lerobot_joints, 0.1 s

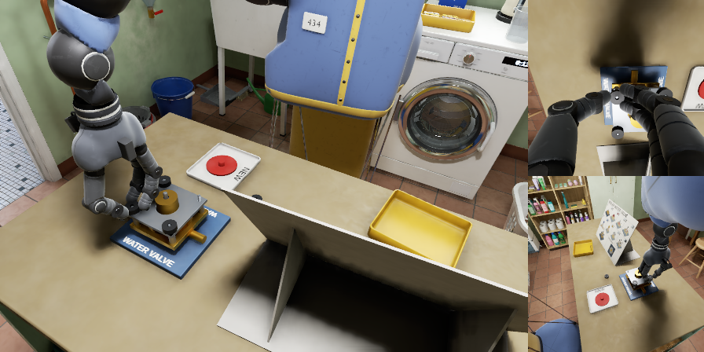R joints 128 31 -132 106 -62 26 -8, 761 -207 95, -1 1 -100, -98 22 1, 14, tips 0 -20 176, 15 15 177, -15 17 178. Torso joints 580. Camera 1090 161 552, -71 -25 -66, -36 93 3
{"j1.pos": 128.2, "j2.pos": 31.0, "j3.pos": -131.9, "j4.pos": 106.1, "j5.pos": -62.0, "j6.pos": 25.6, "j7.pos": -8.1, "grip.pos": 9, "thumb_x.pos": 0.0, "thumb_y.pos": -19.9, "thumb_z.pos": 176.5, "index_x.pos": 15.2, "index_y.pos": 15.1, "index_z.pos": 177.1, "middle_x.pos": -15.2, "middle_y.pos": 17.3, "middle_z.pos": 178.2, "t1.pos": 580.0}

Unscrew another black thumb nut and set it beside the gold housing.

{"j1.pos": 130.0, "j2.pos": 29.8, "j3.pos": -134.8, "j4.pos": 106.9, "j5.pos": -59.0, "j6.pos": 26.1, "j7.pos": -30.8, "grip.pos": 0, "thumb_x.pos": 0.0, "thumb_y.pos": -6.8, "thumb_z.pos": 171.4, "index_x.pos": 15.2, "index_y.pos": 11.1, "index_z.pos": 176.1, "middle_x.pos": -15.2, "middle_y.pos": 8.8, "middle_z.pos": 175.2, "t1.pos": 581.2}
